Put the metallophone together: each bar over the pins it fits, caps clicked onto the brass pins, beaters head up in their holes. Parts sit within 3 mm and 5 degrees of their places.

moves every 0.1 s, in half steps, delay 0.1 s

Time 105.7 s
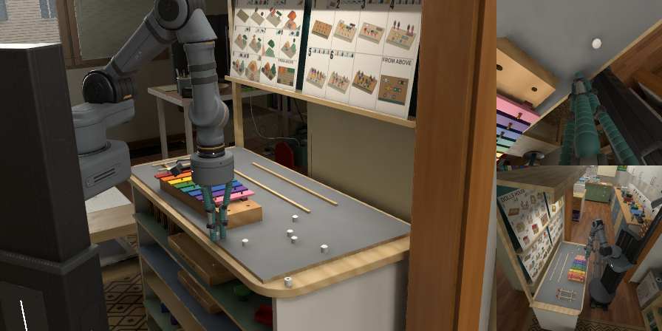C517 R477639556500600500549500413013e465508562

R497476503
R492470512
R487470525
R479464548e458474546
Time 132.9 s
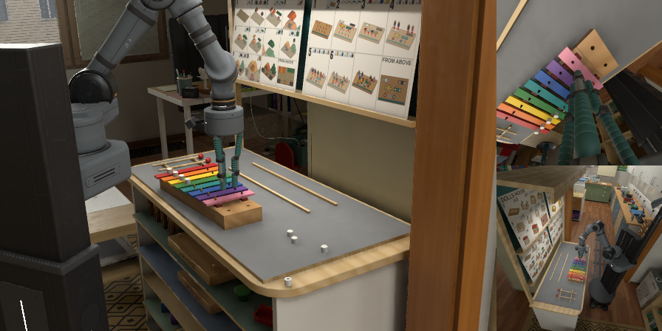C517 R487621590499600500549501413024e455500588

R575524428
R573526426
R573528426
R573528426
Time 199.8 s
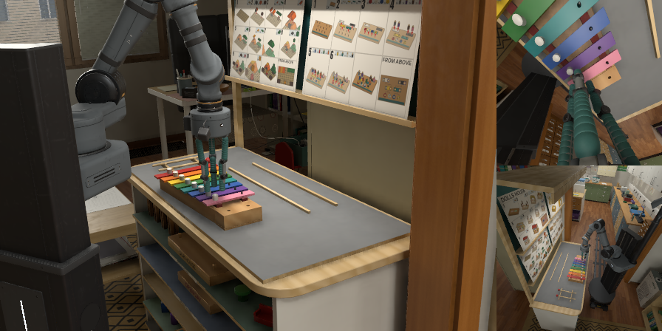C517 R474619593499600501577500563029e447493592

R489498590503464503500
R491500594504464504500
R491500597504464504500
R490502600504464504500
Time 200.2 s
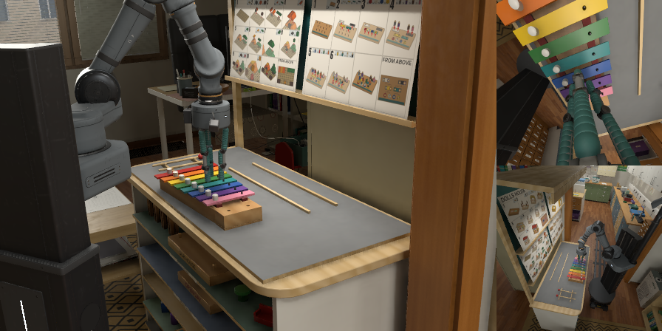C517 R472619611496600502560501580029e446495600

R489504604504466504500
R489504604504466502500
R489504601504464502500
R487506603504464504500
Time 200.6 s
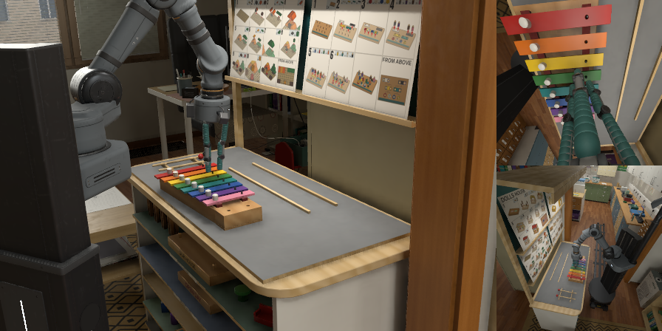C517 R469620636493600501533501594029e445500616

R487508603504466504500
R485508603504466504500
R482510600503466503500
R481512598503464503500
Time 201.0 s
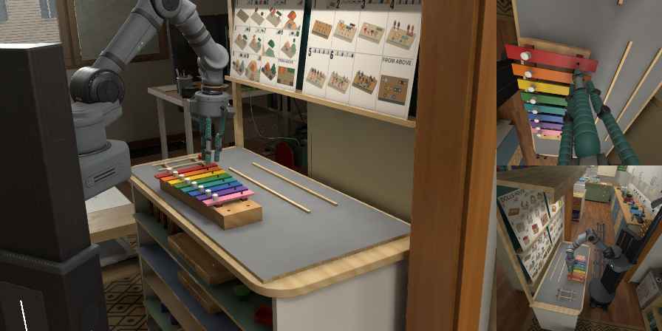C517 R466621658489599499506501600029e444508629

R475516598501464504500
R471518593501466504500
R465522590501466504500
R459526586503464503500
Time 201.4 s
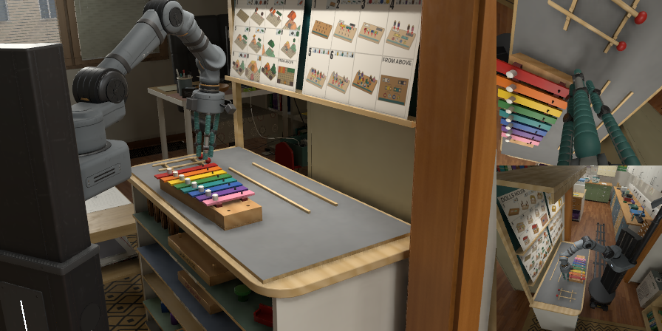C517 R459624679486599495479502598029e443521643

R453530577503466503500
R456528561501472504500
R462524545501478504500
R477518529501486501500
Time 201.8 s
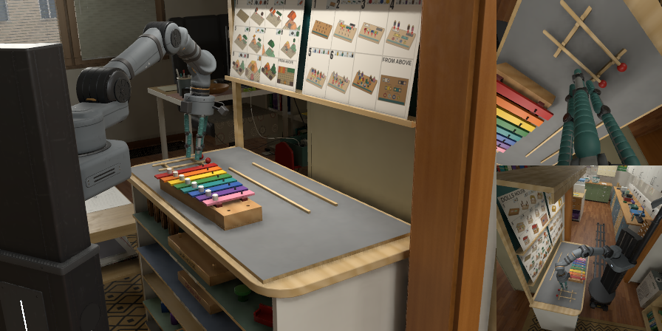C517 R450630693485599491458502591029e439532650

R489510515503492500500
R495504507
hold
hold
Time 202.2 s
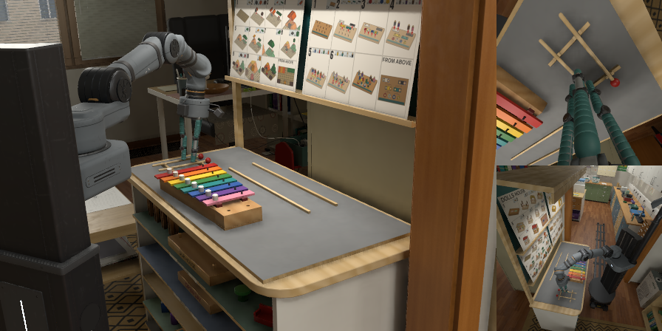C517 R446632697485598491451501587029e437538653

hold
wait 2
R497502500
R496504498501502499500
R496506498
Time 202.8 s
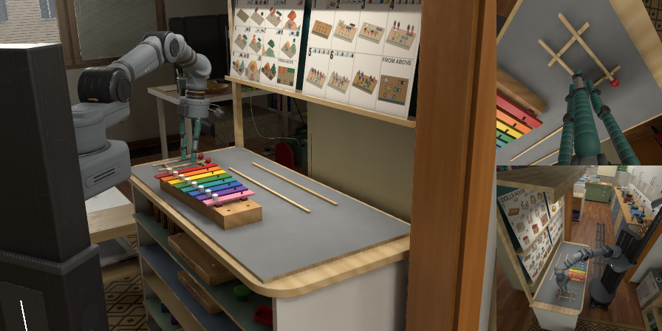C517 R446632697485599491451500587029e437537653

R499508499
R500510500
R500510500
R499508499
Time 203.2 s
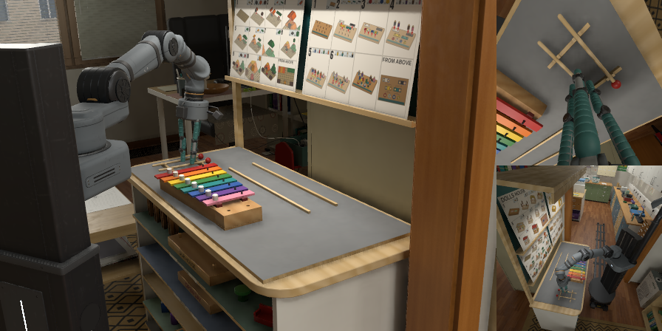C517 R445634697486599492452500588029e437537653

R497508497
R499510499
R499510501
R499508501
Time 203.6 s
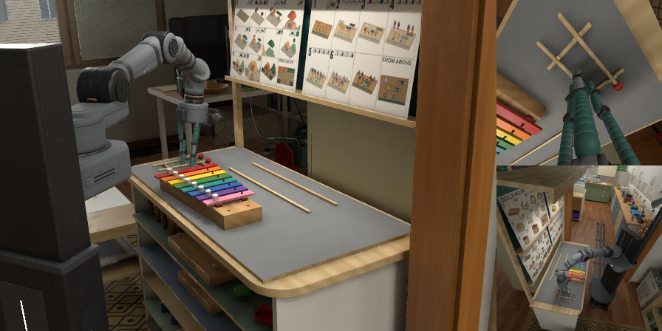C517 R445636696486599492452500588029e437538653

R499506499
R499504499
hold
hold
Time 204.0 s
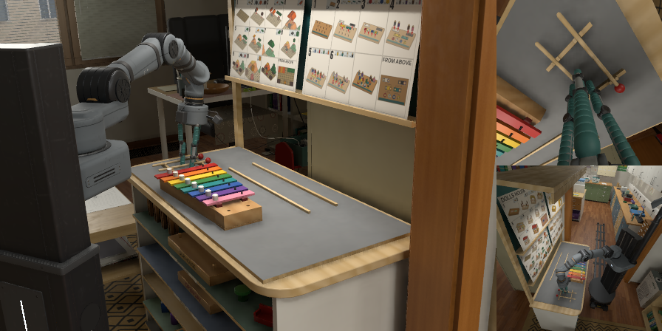C517 R445638696486599492452500588029e437538653

hold
R500500500500500500480
hold
hold
hold
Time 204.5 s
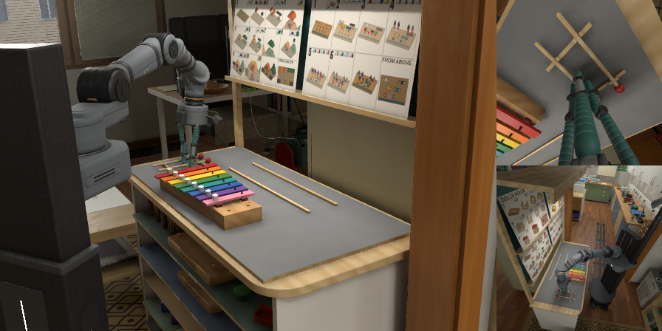C517 R445638696486599492452500588015e437538653

hold
hold
hold
hold
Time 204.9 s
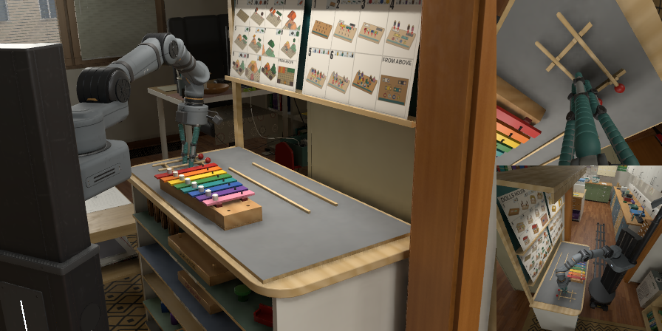C517 R445638696486599492452500588014e437539653

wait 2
R503486500500502497500
R506472500500502494500
R512466492499506487500e475464493
R517466482500512479500e464448490
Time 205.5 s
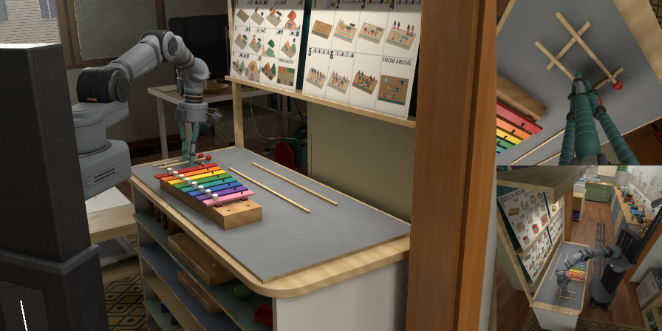C517 R446634696489599493453501588014e434533652

R523462466500516473500
R532456452499516469500
R540454440498516467500
R542454433498518467500
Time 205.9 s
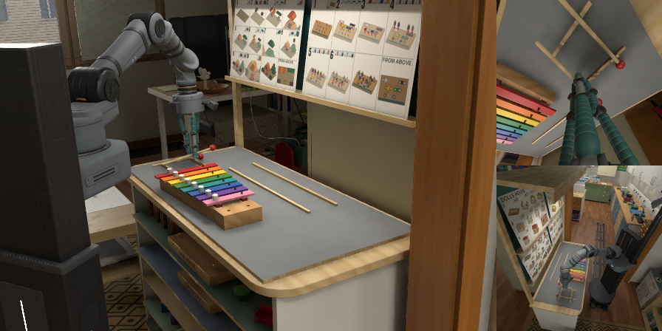C517 R452625688508599494465509593014e426518646

R544456426498518464500
R547458423498518464500
R548458422496518466500
R550460418496520466500
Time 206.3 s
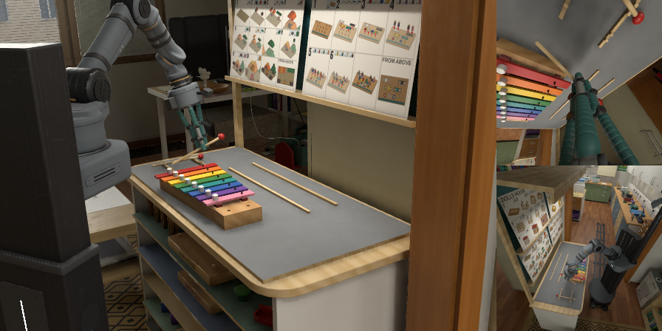C517 R462616672532594492481515597014e419506637

R551462414496520466500
R550462412496518466500
R550464412496518466500e477492472
R552468411496520466500
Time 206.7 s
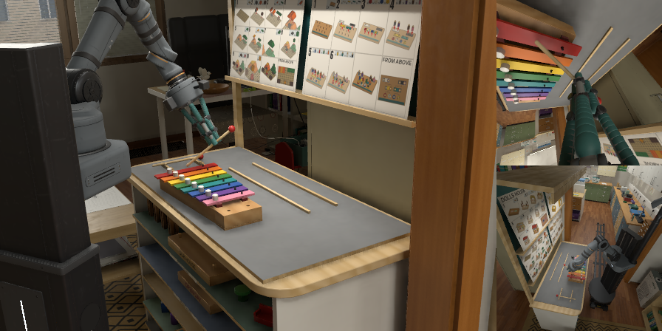C517 R472608656550585486496518598014e416502631

R550470409496520463500
R550472406496518463500
R549474405498518464500
R546478405496518466500
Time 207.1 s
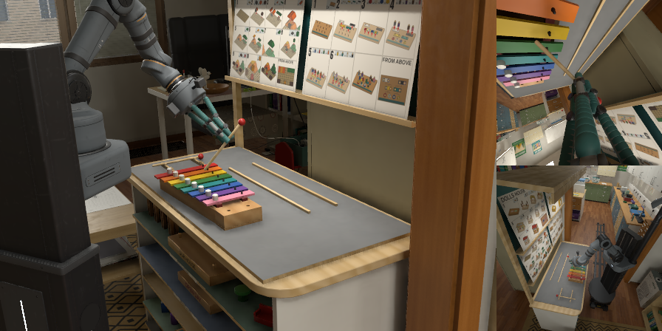C517 R484601633569568475517518597014e415502624

R542482406496518466500
R539488406498518464500
R534494403496518463500
R528502402496518463500
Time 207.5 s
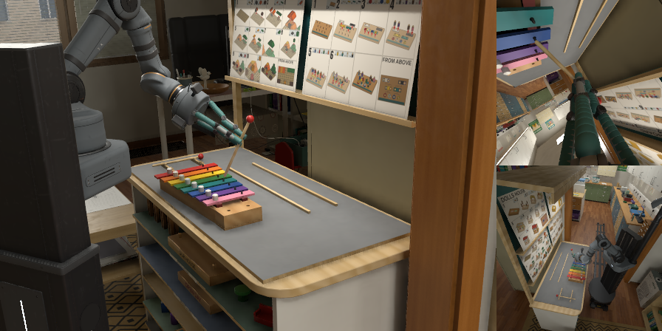C517 R493597612580548465534513593014e421508623

R519510405498516464500
R511518407496516466500
R500522419496514471500
R495522437497512479500
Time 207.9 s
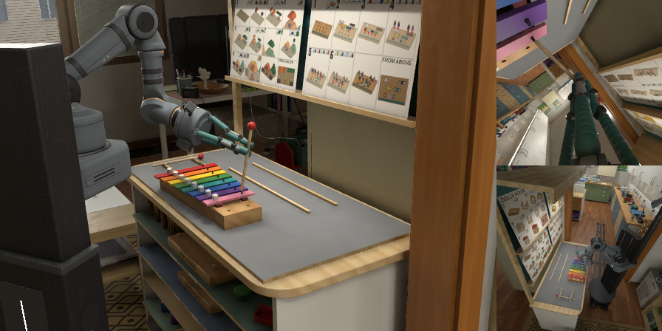C517 R497600592585526454547504588014e432524623

R495516459499508484500
R496510477500504492500
R498504491
R500502497
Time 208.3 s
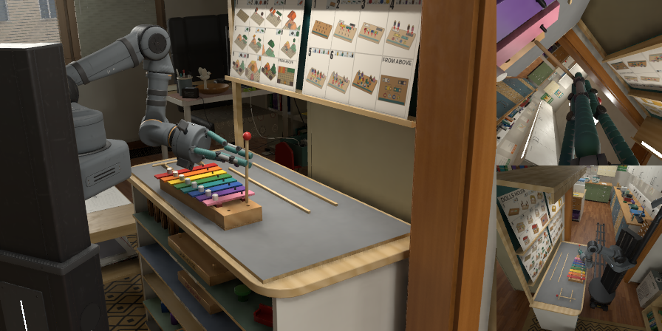C517 R496603584585517450551500586014e435531623

hold
R500500500
Re490502492
hold
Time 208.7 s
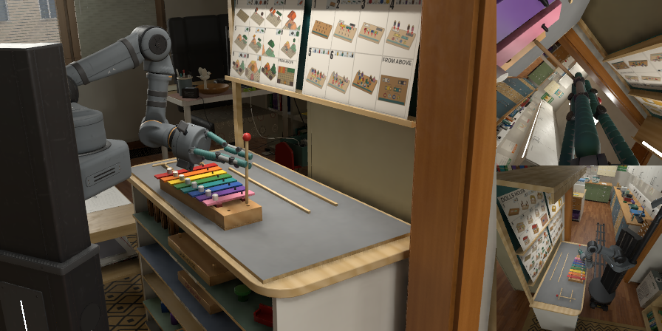C517 R496603584585517450551500586014e435531623

hold
hold
R499498499497500497500
R499496499496500493500
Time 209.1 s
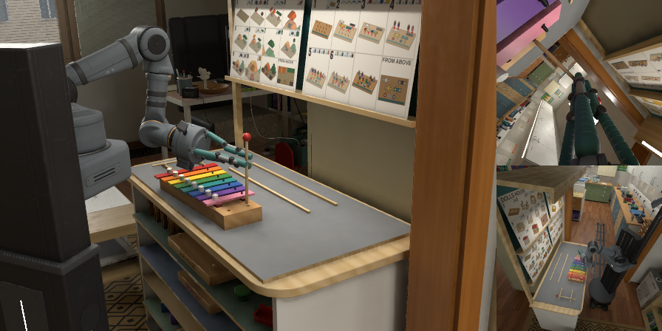C517 R496603584585517450551500586014e435531622

R499496499
R500498500499500496500
R500498500
hold
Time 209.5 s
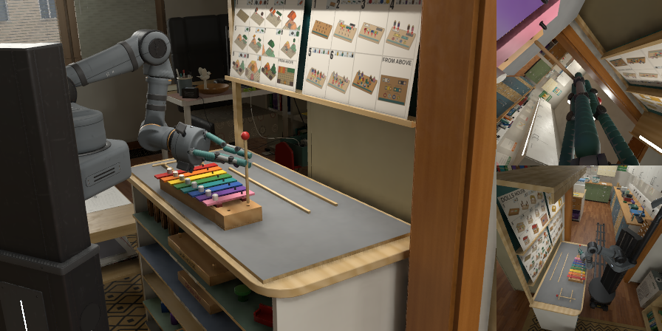C517 R496602584585513450551499586014e435534623

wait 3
R499500501
R496502504
R493504507
R496506504
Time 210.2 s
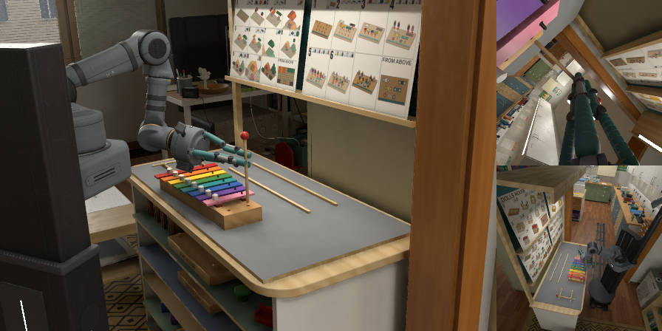C517 R495602584585513450551499586014e435534624

R499508501
R500508500
R500508500
R500508500
